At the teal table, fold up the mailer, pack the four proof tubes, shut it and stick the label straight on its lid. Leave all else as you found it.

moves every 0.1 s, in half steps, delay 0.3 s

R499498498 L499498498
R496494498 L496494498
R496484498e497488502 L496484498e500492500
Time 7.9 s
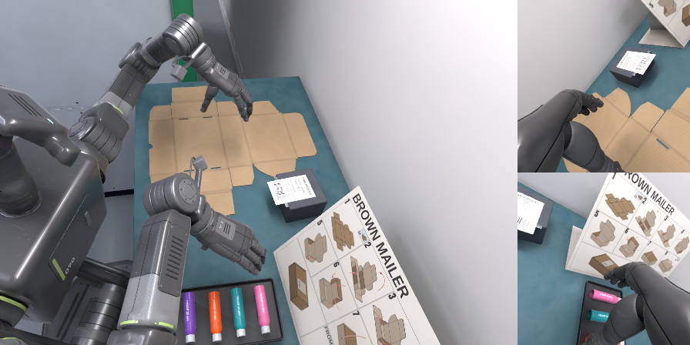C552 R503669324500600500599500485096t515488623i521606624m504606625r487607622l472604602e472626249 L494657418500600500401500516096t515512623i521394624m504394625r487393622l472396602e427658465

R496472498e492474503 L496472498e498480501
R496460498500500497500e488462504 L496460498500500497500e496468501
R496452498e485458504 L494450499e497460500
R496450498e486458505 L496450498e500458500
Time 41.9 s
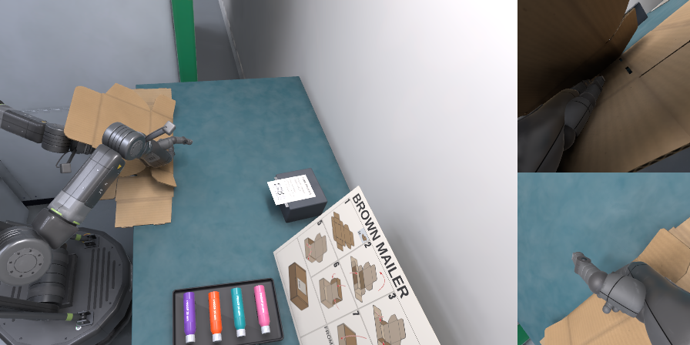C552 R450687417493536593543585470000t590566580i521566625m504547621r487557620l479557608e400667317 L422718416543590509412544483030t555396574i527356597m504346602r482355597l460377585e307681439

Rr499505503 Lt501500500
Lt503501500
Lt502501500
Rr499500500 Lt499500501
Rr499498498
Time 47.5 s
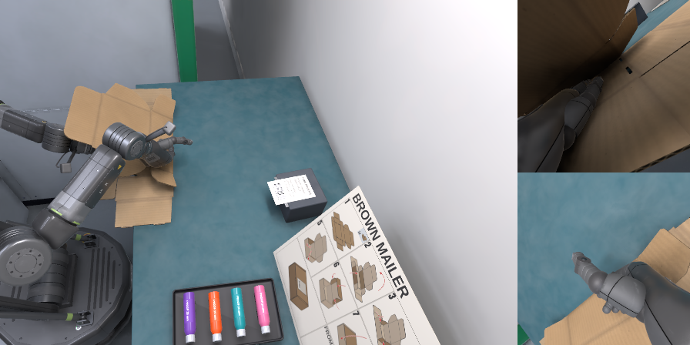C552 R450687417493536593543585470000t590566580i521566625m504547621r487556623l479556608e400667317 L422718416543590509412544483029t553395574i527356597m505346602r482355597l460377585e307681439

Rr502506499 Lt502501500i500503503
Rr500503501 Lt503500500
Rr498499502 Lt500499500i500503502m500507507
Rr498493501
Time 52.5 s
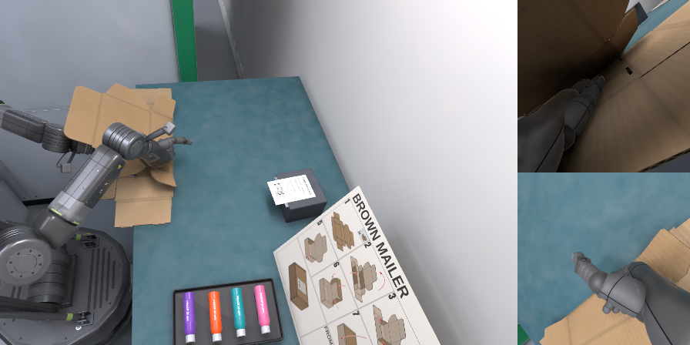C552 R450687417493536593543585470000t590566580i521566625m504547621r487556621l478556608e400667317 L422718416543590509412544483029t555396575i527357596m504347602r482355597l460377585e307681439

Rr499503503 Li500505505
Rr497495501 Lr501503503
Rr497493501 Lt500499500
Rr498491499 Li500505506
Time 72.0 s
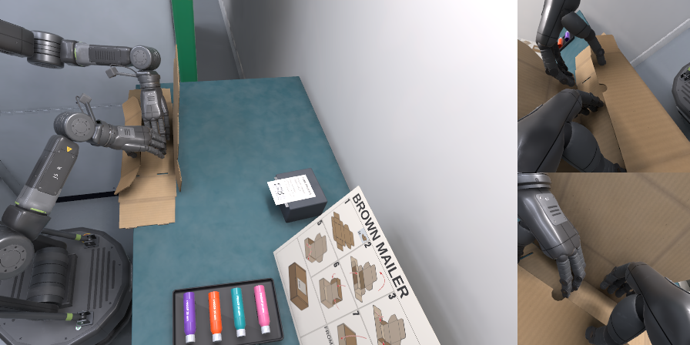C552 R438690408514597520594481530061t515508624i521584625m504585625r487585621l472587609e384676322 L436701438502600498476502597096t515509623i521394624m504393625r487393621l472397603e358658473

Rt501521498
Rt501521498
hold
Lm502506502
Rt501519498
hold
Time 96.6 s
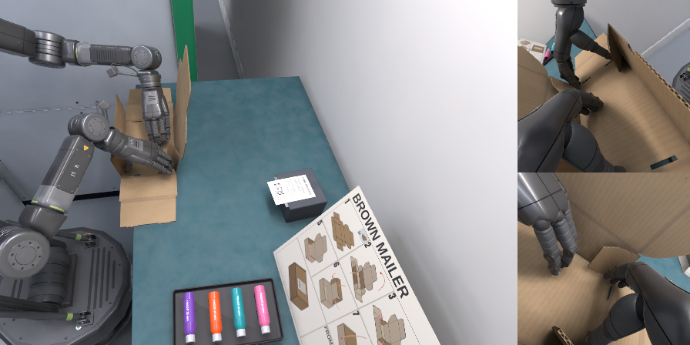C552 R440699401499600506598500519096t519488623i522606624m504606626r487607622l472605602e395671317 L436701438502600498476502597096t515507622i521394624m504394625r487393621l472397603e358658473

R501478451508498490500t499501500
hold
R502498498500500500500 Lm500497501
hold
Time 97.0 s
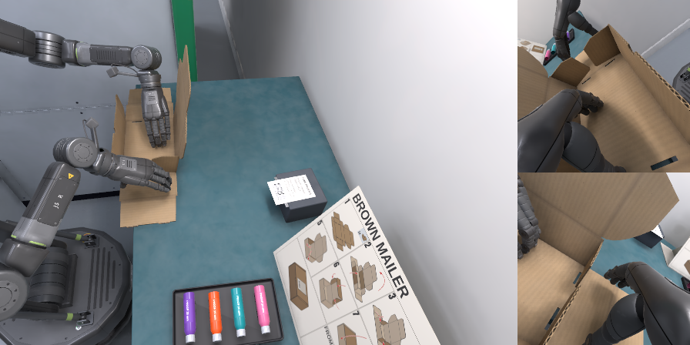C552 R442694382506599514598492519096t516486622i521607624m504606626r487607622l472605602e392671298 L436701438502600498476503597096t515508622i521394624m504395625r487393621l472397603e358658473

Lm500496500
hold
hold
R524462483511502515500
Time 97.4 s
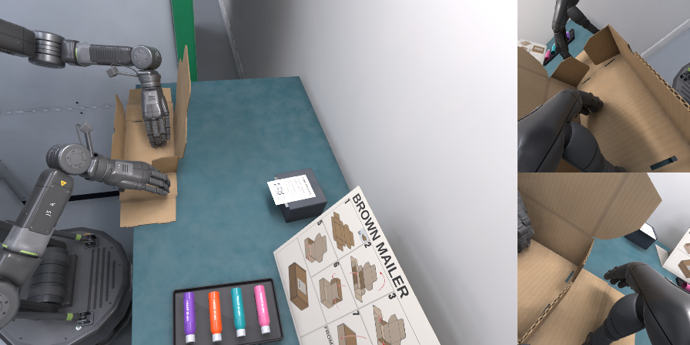C552 R442693380508598516598489519096t516488623i521606624m504606626r487607622l472605602e391671295 L436701438502600498476503597096t516508622i521394624m504395626r487393621l472397603e358658473

R546426469524502530500 Lm500496500
R560402462531502538500 Lt501501500
R560406468528502539500
R573416486519502535500e566450517 Lm500495500
R577432511510500531500e572446543 Lt501500500
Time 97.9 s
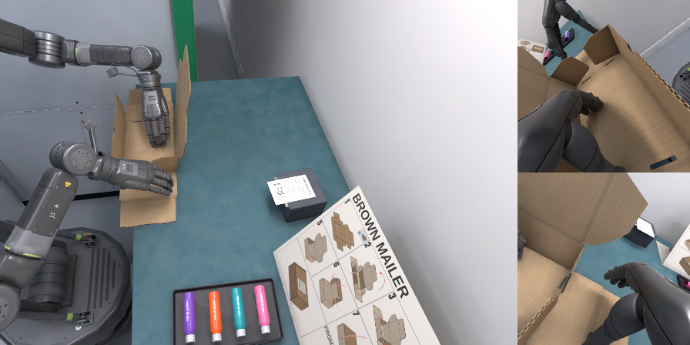C552 R446686378499597523598497518096t516488623i521606624m504606626r487607622l472605602e394668293 L436701438502600498476502597096t515507622i521394624m504394625r487393621l472397603e358658473

R557454548501500521500
R521476570499500512500
R482490570
R457496548
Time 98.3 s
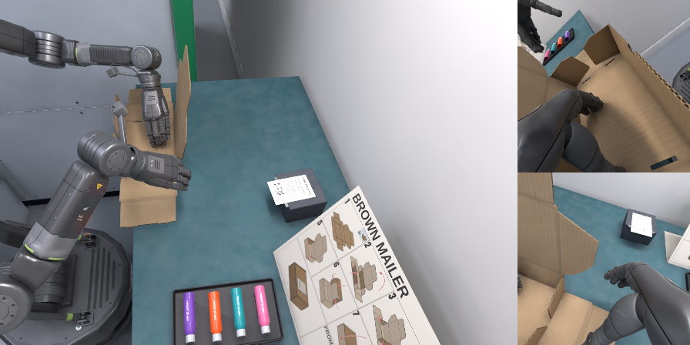C552 R457671374478591536597517518096t516488623i521606624m504606626r487607622l472605602e407658296 L436701438502600498476502597096t516508622i521394624m504395625r487393621l472397603e358658473

R434500520 Lm499495501
R433500495
R472504467501500496500 Lm499495501
R521510443502500490500
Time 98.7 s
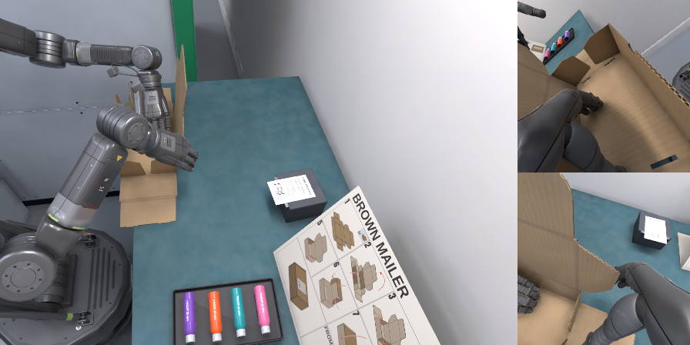C552 R459666387470589536595525518096t516488623i521606624m504606626r487607622l472605602e411656307 L436701438501600498476502597096t516507622i521394624m505394625r487393621l472397603e358658473

R531518425502500482500 Lm499495500
R506522426500500473500
R461530454497502460500
R427536486492502451500
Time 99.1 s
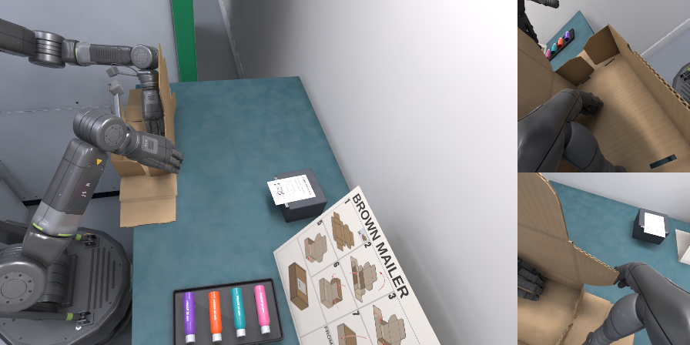C552 R452667383474589536596521518096t516488623i521606624m504606626r487607622l472605602e407659301 L436701439502600498476503597096t516507622i521394624m504394626r487393621l472397603e358658473

R408538508489502446500
R409536512490502444500 Lm499494499
R415534522491502449500
R424530536491502457500
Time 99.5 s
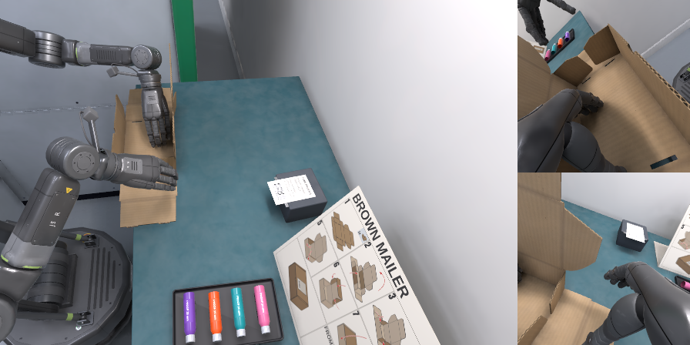C552 R447673373498594534599496517096t516488623i521606624m504606626r487607622l472605602e396665288 L436701438502600498476503597096t516508622i521394624m504394626r487393621l472397603e358658473

R445520564493504468500e458538560
R464512588492504480500e484532591
R482510600493504486500e497524606
R496512591493502492500e503514597 Lm500497500
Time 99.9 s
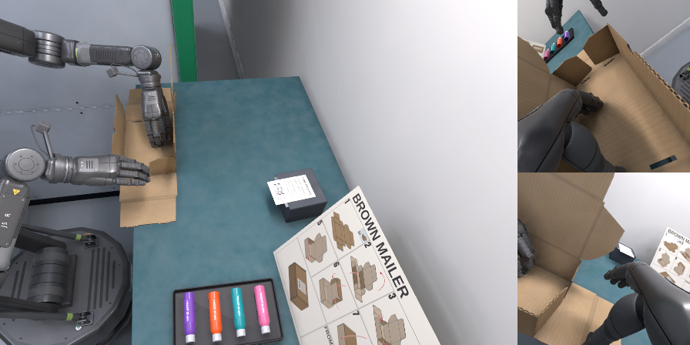C552 R431680378532591528591463517096t516488623i521606624m504606626r487607622l472605602e379674287 L436701438502600498476502597096t516508622i521394624m503392625r487393621l472397603e358658473

R525508561
R543502526500500500500
R520500484 L497516497m500498501
R481502455502500498500 Lm500499501
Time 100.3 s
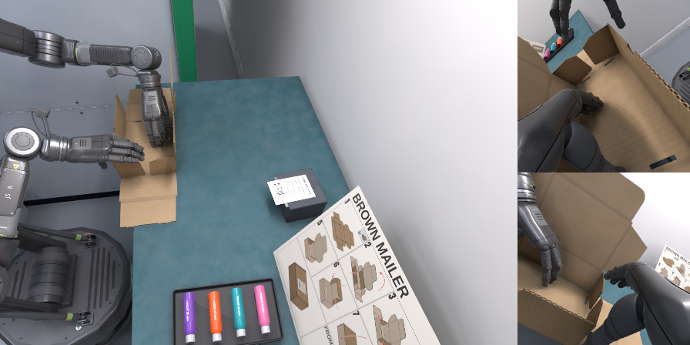C552 R426683396543588522587453516096t516488623i521606624m504606626r487607622l472605602e377679306 L436701438501600498476502597096t516508622i521394624m504392625r487393621l472397603e358658473

R470504432505498497500e478498423 Lm500499501
R485506421507496497500
R501510414509496498500 Lm500500501
R505510421509496498500
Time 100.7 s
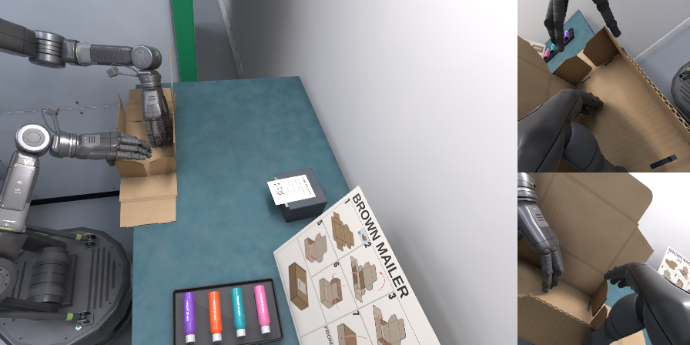C552 R429683396543587522587453516096t516488623i521606624m504606626r487607622l472605602e378679306 L436701438501600498476502597096t516508622i521394624m504392625r487393621l472397603e358658473

R505506448
Lm500500501
R502500498
Lm501500501
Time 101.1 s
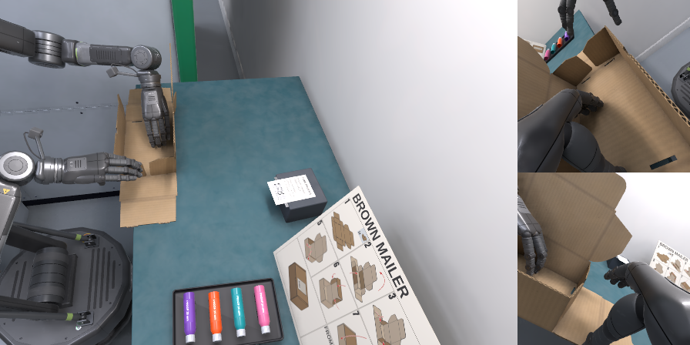C552 R427685380544585528585450516096t516488623i521606624m504606626r487607622l472605602e374676286 L436701438502600498476502597096t516508622i521394624m504392625r487393621l472397603e358658473

Lm501501501
hold
Lt501500500
hold
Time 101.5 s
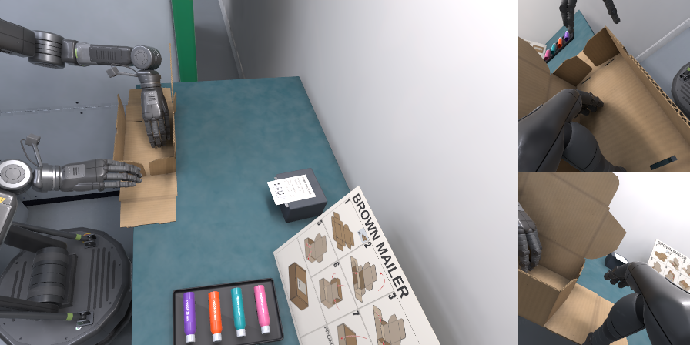C552 R427685377544585529585450516096t516488623i521606624m504606626r487607622l472605602e373675283 L436701438502600498476502597096t516508622i521394624m504393625r487393621l472397603e358658473

Lm501502501
R507506479511506496500e487492475
R513518441531518490500e456484441
R514532417543526481500e428482429
R507536424543528473500e419490451
R497538442540528466500e426502483 Lm500502501
R489540459537526461500e440514511
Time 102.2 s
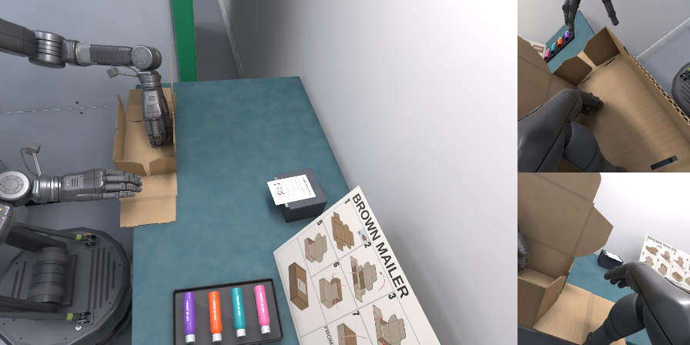C552 R429687371551579536584445502096t516488623i521606624m504606626r487607622l472605602e370673277 L436701438502600498476502597096t516509622i521394624m504393625r487393621l472397603e358658473

R490540471533524460500e459520528 Lm501502501
R499536479529522463500
R517524489520516474500
R539512500511508486500 Lm501503502
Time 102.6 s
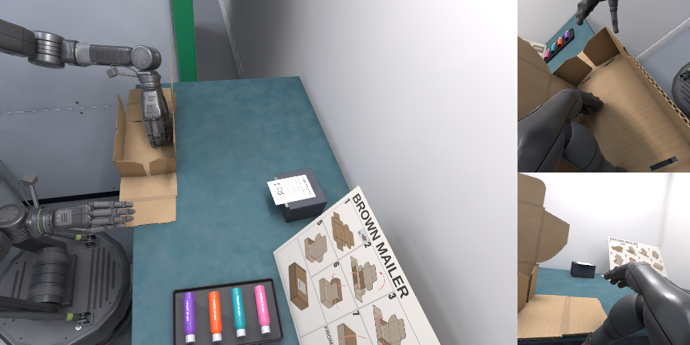C552 R429694359574552542566430471096t516488623i521606624m504606626r487607622l472605602e355673272 L436701438502600498476502597096t516509622i521394624m504393625r487393621l472397603e358658473

R552496507505502497500
R552484507503498505500
R539464507504494509500
R528442504508492512500
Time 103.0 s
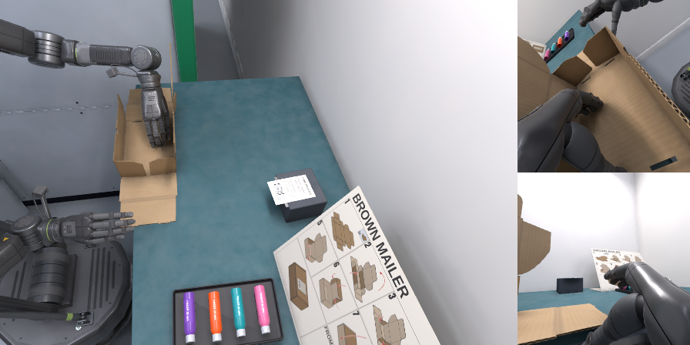C552 R434698358585534540551426457096t516488623i521606624m504606626r487607622l472605602e354677279 L436701438502600498476502597096t516509622i521394624m504393625r487393621l472397603e358658473

R518424510512488519500
R518410520515484526500t501503501e522486476 Lt499500500m504504501
R525404534510486531500t501504502e540492495
R531412546496492536500t502505502e561502528 Lt498500500
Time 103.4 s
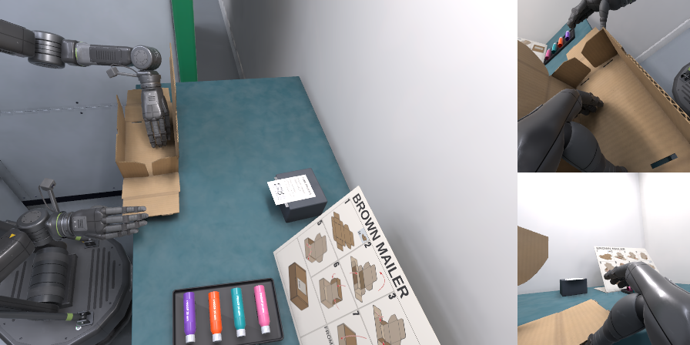C552 R440690359580538546558431456096t514485622i521606624m504606626r487607622l472605602e358676278 L436701438502600498475502597096t517508622i521394624m502393625r487393621l472397603e358658473

R536420561482496543500t502505502e585510570 Lm504504501
R535436571471498549500e605512607
R535444582466500552500t502501500e617504645 Lt497499500m504504501
R529454590466504552500e613486671 Lm504504502
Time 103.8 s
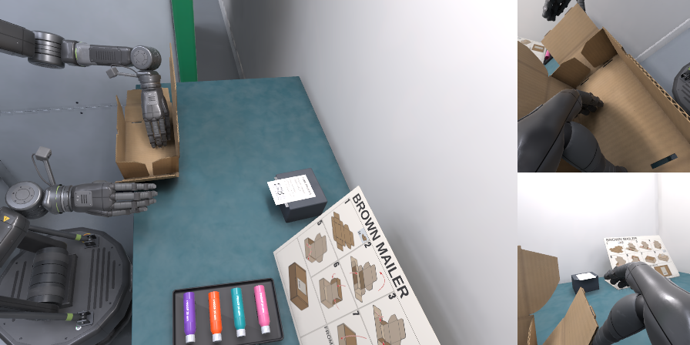C552 R444674365568551553573446458096t514488623i521606624m504606626r487607622l472605602e365674277 L436701438502600498475502597096t517508622i521394624m503393625r487393621l472397603e358658473

R518466576472504541500t503499499 Lm504504502
R507482541485502521500t502498499 Lt497499500
Rt500496499 Lm504505502
Rt498495498 Lt496500500m503506502
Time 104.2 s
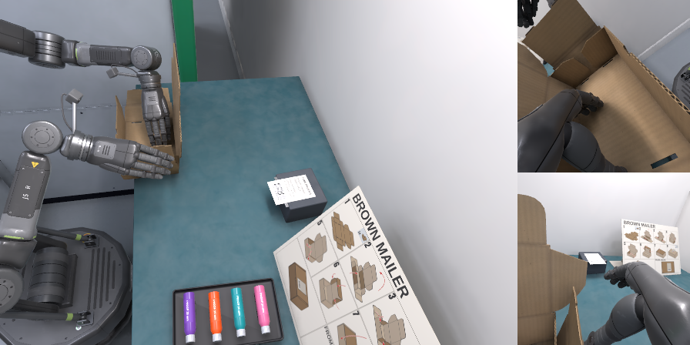C552 R450663382543583537589469467096t515490623i521606624m504606626r487607622l472605602e387675304 L437701438502600498475502597096t517508622i521394624m504393625r487393621l472397603e358658473

Rt498495498
Rt500496498 Lm503506502
R500498500t504498499 Lm503506502
R498498502t502499499
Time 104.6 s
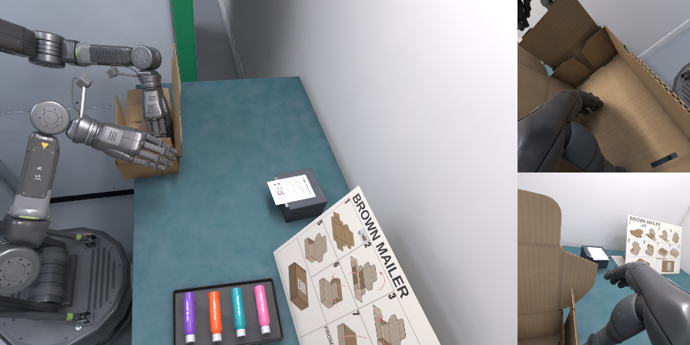C552 R451662385538586533591472468096t514486622i521606624m504606626r487607622l472605602e392672314 L437701438502600498475502597096t516508622i521394624m504393625r487393621l472397603e358658473

hold
R498498500t501500500
Rt501500500
Rt504499500 Lm503507501
Rt503499499
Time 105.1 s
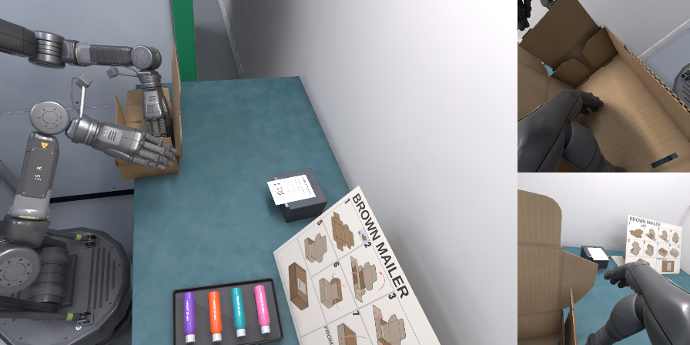C552 R450662385538586533591472468096t515484620i521606624m504606626r487607622l472605602e392672314 L437701438502600498475502597096t515508622i521394624m504393625r487393621l472397603e358658473

hold
hold
Rt501500500 Lm502507502
Re521488488
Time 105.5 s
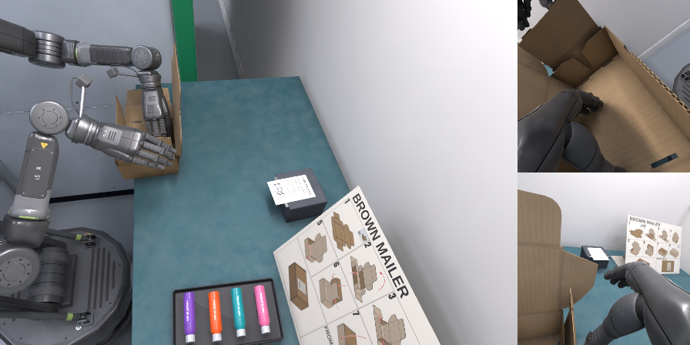C552 R450662385538586533591472468096t516484620i521606624m504606626r487607622l472605602e392672314 L437701438502600498475502597096t515508622i521394624m504393625r487393621l472397603e358658473

R500498500e547468472
Re564452461 Lt499499500
Re566442461
Re563438465
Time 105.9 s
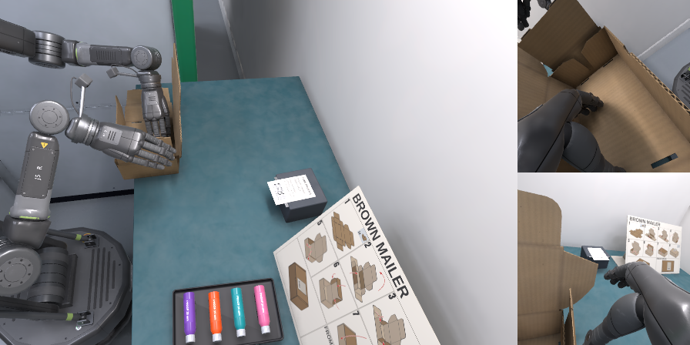C552 R450662385538586533591472468096t517484620i521606624m504606626r487607622l472605602e393672313 L436701438502600498475502597096t515509622i521394624m504393625r487393621l472397603e358658473

Re560436470
Rt501500500e557434476
Rt499500500e554430479
Re551426485 Lm502508502
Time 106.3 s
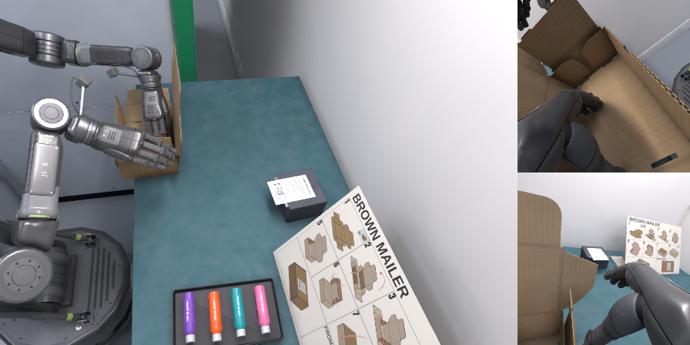C552 R450662385539586533590472468096t517484620i521606624m504606626r487607622l472605602e406661305 L437701438502600498475502597096t515509622i521394624m504393625r487393621l472397603e358658473

R496500509499500506500t499509503i500492501m500496500r500496500l500497502e540438503
R489506532495504511500t499515504i500486501m500490500r500490500l500492504e525468543
R482514553494512517500t500515502i500486501m500489500r500488500l500491505e511496580 Lt499499500
R480524563496524518500i500495500m500489500r500488500l500492504
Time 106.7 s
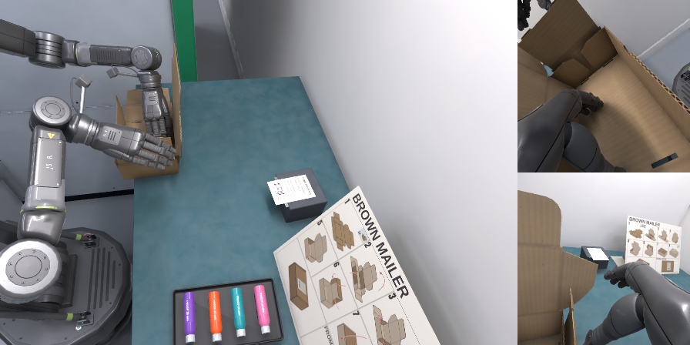C552 R450662385538586533591472468096t516485620i521606624m504606626r487606622l472605602e417647301 L437701438502600498475502597096t515509622i521394624m504393625r487393621l472397603e358658473

R478532561497532516500t501505500i500497500m500495500r500495500l500494503e499498606 Lm502507503
R475544556497538512500t501503500i500498500m500495500r500496500l500497501e525432606 Lt500499501
R478550544497542505500t501504501i500497500m500499500l500498501e533398600
R486554528496542501500t502512500i500492500m500496499e513422591 Lm501507502
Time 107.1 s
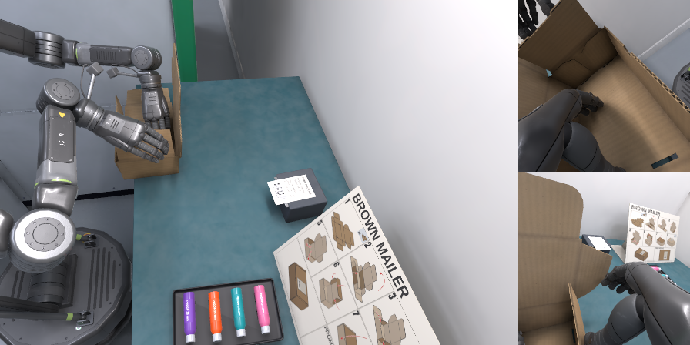C552 R448665393532590528590480461077t514501624i521591626m504594626r488594622l472596607e420644314 L437701438502600498475502597096t515509622i521394624m504394625r487393621l472397603e358658473

R484558517498536502500t502498500i500500499m500499500e494464574
R483552504497526503500i500502500m500499500e488492546
R479546495496522507500t501490500e489500532 Lm501507501
R476536488497522512500t499492500e494490527
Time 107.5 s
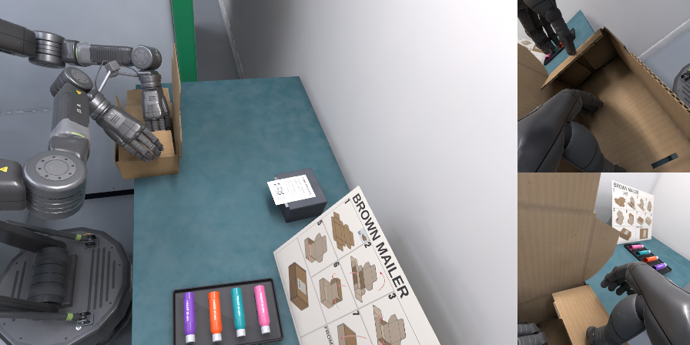C552 R443675402534593517577483438065t514509625i521587625m504590625r488590622l472592608e424631334 L437701438502600498476503597096t515508623i521394624m504394626r487393621l472397603e358658473

R476526488498520510500t498494499e497486524
R486512491497512505500e497492514
Rt497498500e499496506
Rt497500500
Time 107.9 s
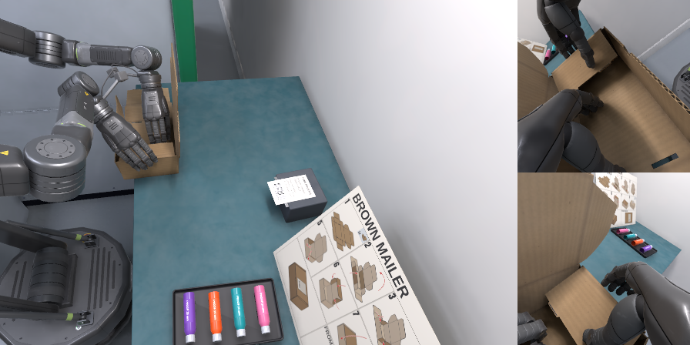C552 R438685402531595509564486424071t517503625i521589625m504589625r488590622l472592608e422629342 L437701438502600498476502597096t515508623i521394624m504394625r487393621l472397603e358658473

Rt497501500
Rt497502500 Lt501500499
R500500498t498504500i500497500m500497500r500497500l500497501
R503508497t499507500i500495500m500495500r500495500l500495501 Lt501500500
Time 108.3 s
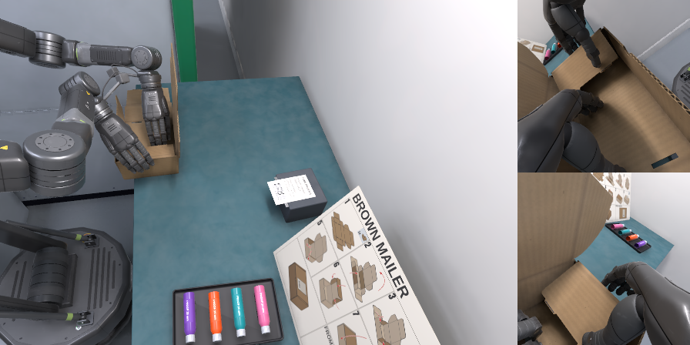C552 R437686401530595506562486422074t516500624i521589625m504589625r488590622l472592608e421627344 L437701438502600498476502597096t515508623i521394624m504394625r487393621l472397603e358658473

R503516495m500495500r500495500l500495501e495520493
R504518493t500507500i500501500m500495500r500495500l500496500e494526490
R504518493t500507500m500495500r500495500l500496500e494526490
R506518493500500500500t500507500m500495500r500495500l500496500e494522490
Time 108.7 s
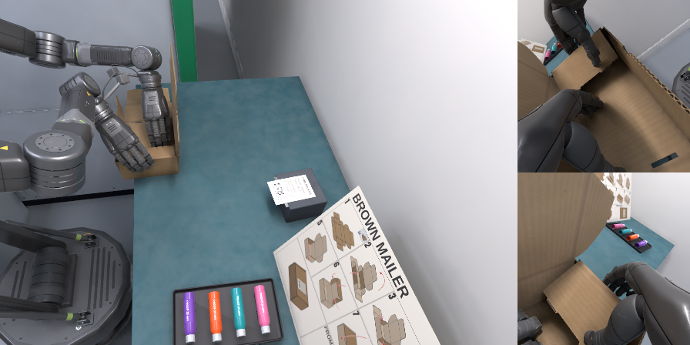C552 R437687401530595506562486423068t515503624i521587625m504586625r488586622l472587610e421628344 L437701438502600498476503597096t515509622i521394624m504394625r487393621l472397603e358658473

R506518493502500500500m500495500r500495500l500496500e494522490
R506516493502500500500t500502501m500495500r500495500l500496500e494520488
R506518491m500495500r500495500l500497500e494522488
R506518491502500500500m500495500r500495500l500496500e494522488
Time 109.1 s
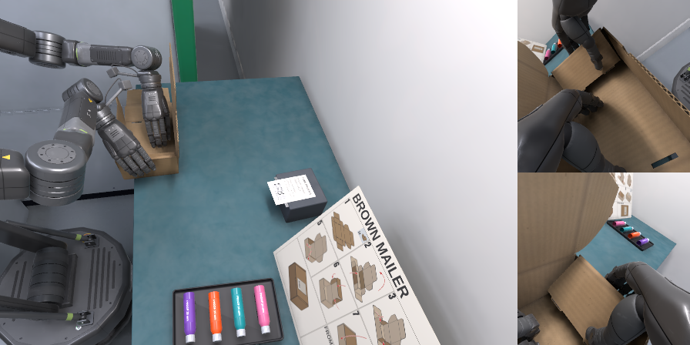C552 R438691400530595507562486423061t515508624i521588625m504580625r488580622l472582610e420633342 L437701438502600498476502597096t515508623i521394624m504393625r487393621l472397603e358658473

R506516491t500500499m500495500r500495500l500496500e495520487
R504512493503500503500t500499500m500495500r500495500e497518485
R504510493505500505500m500495500r500495500l500496500e498516483
R504506491505500505500m500495500r500495500l500496500e500512482
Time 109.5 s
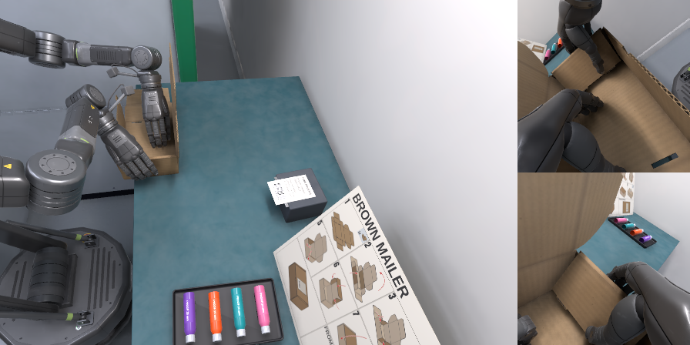C552 R439694399529595508562487422058t515509625i521588625m504574625r488575622l472578610e419637340 L437701438502600498476502597096t515508623i521394624m504394625r487393621l472397603e358658473

R506504491503500503500t499501500m500495500r500495500l500496500
R506502493502500500500t499501500m500495500r500495500l500495500
R505500495502500500500m500495500r500495500l500495500 Lt502500500
R503500495m500495500r500495500l500495500
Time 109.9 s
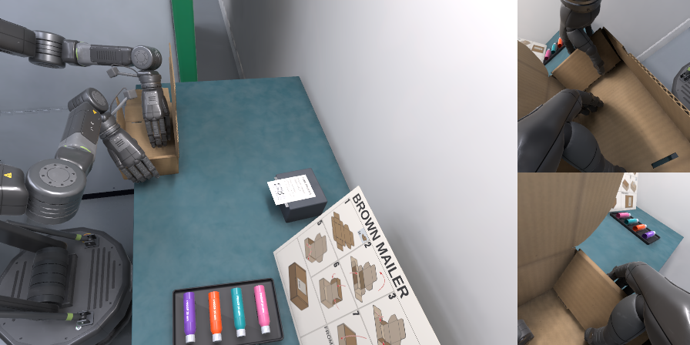C552 R440696398526596511562492422057t516506625i521588625m504567625r488568622l472572610e419640336 L437701438502600498476502597096t515508623i521394624m504394625r487393621l472397603e358658473

R504500493m500495500r500495500l500494500
Rm500495500r500495500l500494500
R503498495m500495500r500495500l500494500
R503498495m500495500r500495500l500494500
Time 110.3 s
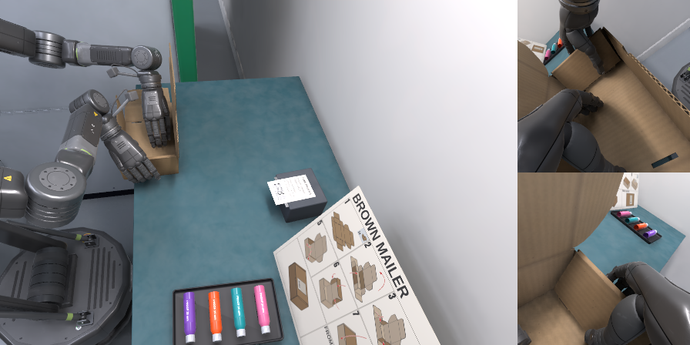C552 R441697397525596512562493422055t515504624i521588625m504561625r488561622l472566610e419640335 L437701438502600498476502597096t516508623i521394624m504394625r487393621l472397603e358658473

R504498493502500500500t501503500m500495500r500494500l501494500
R503498495508500502500i500499500m500499500r499500500l500498500
R503498495512500503500t501518499i500492500m500498498r500512500l500511500
R501498494512500503500t502532496i500485499m500495496 Lm501507501
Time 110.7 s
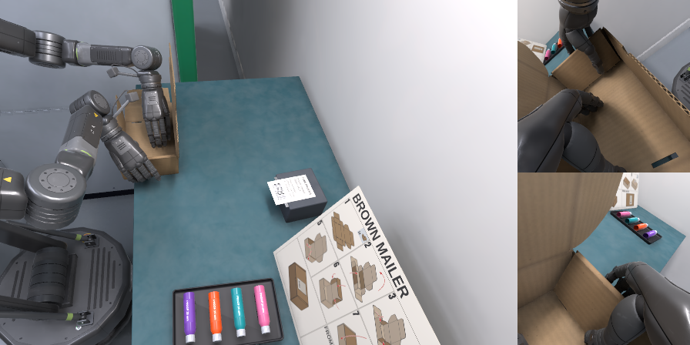C552 R441697396526596512562493422053t514503624i521588625m504555626r488555622l472559610e419640334 L437701438502600498476502597096t516508623i521394624m504394625r487393621l472397603e358658473

R499498494514500503500t502539493i499482499m500492496
R501498494516500503500m500494497
R504498493514502503500t502532491i500485497m501484496r500496500l500496499
Ri500487497m502483495r500490500l500490499
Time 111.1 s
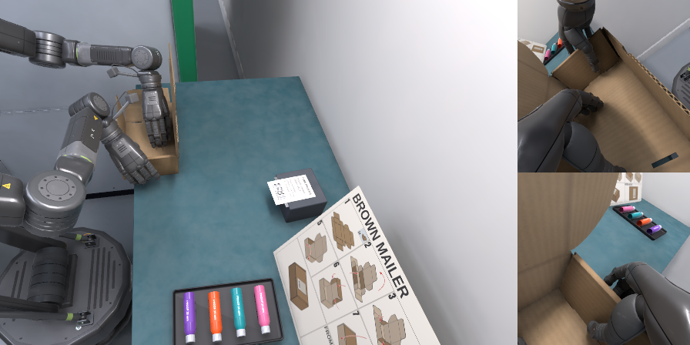C552 R441696396524595519563500422031t516518624i521577625m504552624r487565622l472567610e420641330 L437701438502600498476502597096t516508622i521394624m504394625r487393621l472397603e358658473

Rt503529490i500489497m502483493r500488500l501487500
Rt503528490i500493498m502484491r500488499l501488500 Lm502507502
Ri500495499r500491499l501491500
Rt502525491i500495499m503484490
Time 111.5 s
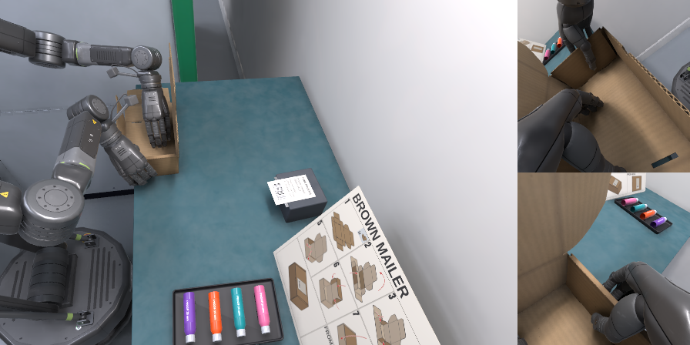C552 R441696396522594526562507422013t515527623i521561622m504549626r487562622l472564609e420642326 L437701438502600498476502597096t516508622i521394624m504394625r487393621l472397603e358658473

R500500498502500498500r500496500l500497500
Rt502526490i500495499l500498500
R502500500t502527489i500495498
Lm501506502
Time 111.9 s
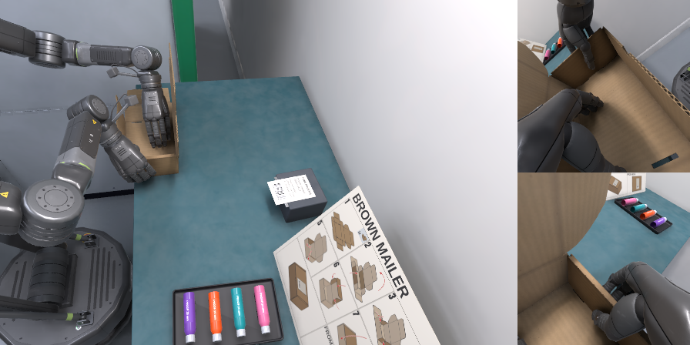C552 R441696395522594526562507422005t516532623i520555622m503548626r487549621l473551609e420641326 L437701438502600498476502597096t516509622i521394624m504394625r487393621l472397603e358658473

hold
Ri500494498m502483489
Lt502500500m501506502
hold
R502500500
hold
Rt501527489m502482488
hold
R502500498 L494514501
R504500491 L495500493505494503500
R507500477 L500486480505488503500t503500500
R511500451e510492455 L508484455505488503500t500502501
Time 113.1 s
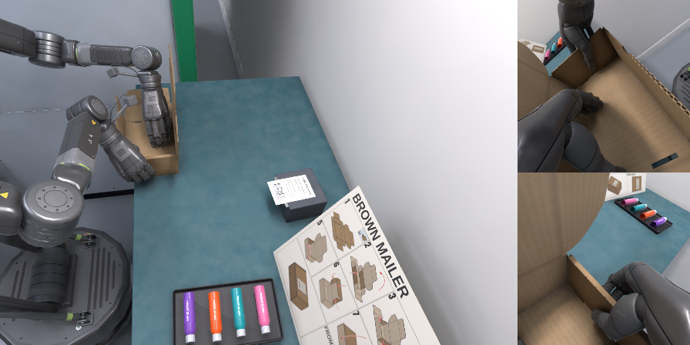C552 R441696395523594526562507422004t516532623i521555622m504548626r487547622l473549609e420642326 L436701438502600498476502597096t516509622i521394624m504394625r487393621l472397603e358658473

R512500429e511490435 L516486430t498503501m500499500
R513500415m502481487e509490422 L515494415m499495498
R513500413e504490419 L515496413t498501500
R515500415500502502500e499488420 L515498415m499497499
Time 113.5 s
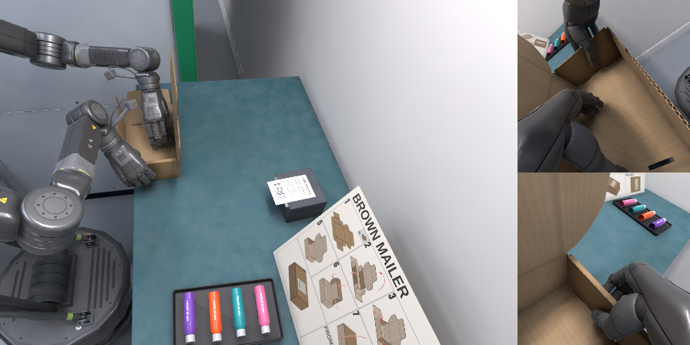C552 R443696390523594526562506422004t517532623i521555622m504548626r487547622l473549609e421641321 L437699433500600500470500595096t518510623i521394624m505399627r487393621l472397603e358659472

R514500417e495488421 L516496420
R514500417t500526490e492486418 L516498418m500499500
R514500419e489484422 L516498420498502500500
R512500427e487484429 L514496427
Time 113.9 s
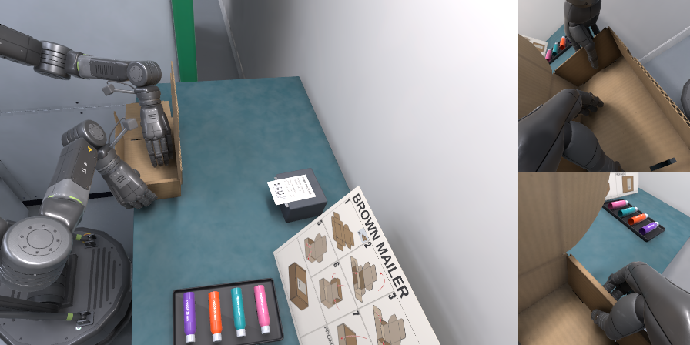C552 R446696375523594526562507422004t517532623i521555622m504548626r487547622l473549609e422639305 L441699418500600501470499595096t515512623i521394624m504394625r487393621l472397603e364661465

R509500441e488486444 L511500443
R504500466 L505500466
L501498488
Rm502480486
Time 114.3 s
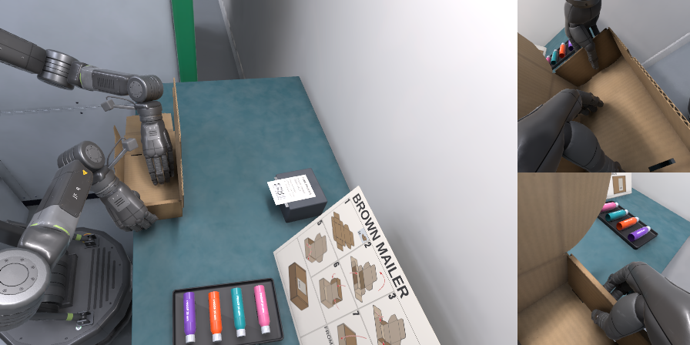C552 R449696357523594526562507422004t517532623i521555622m504548626r487547622l473549609e420636290 L444699400500600500471500596096t515512623i521394624m504394625r487393621l472397603e371662456

hold
hold
hold
hold
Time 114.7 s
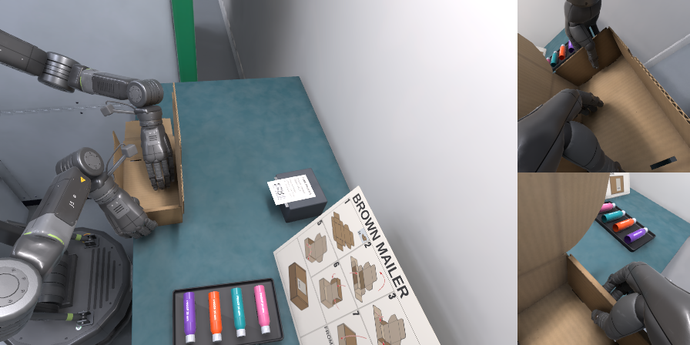C552 R450696354523594526562507422004t517532623i521555622m504548626r487547622l473549609e419634286 L445699397500600500471500596096t515512623i521394624m504394625r487393621l472397603e372662453

L496498499
hold
hold
Rt499526490m502479485
